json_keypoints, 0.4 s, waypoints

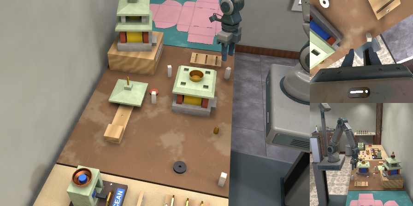R 342 -170 148, -11 7 -99, -47 -88 -1, 40. Base. Camera 383 860 873, 18 -67 -72, -96 -26 0
{"arm": {"points": [355.6, -177.9, 266.8, 356.3, -143.0, 148.1, 327.9, -196.4, 147.6]}, "base": [0.0, 0.0, 0.000]}

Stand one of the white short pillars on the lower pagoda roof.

{"arm": {"points": [340.0, -206.7, 229.3, 340.7, -171.4, 110.7, 307.9, -222.1, 110.8]}, "base": [-0.1, 0.0, 0.000]}
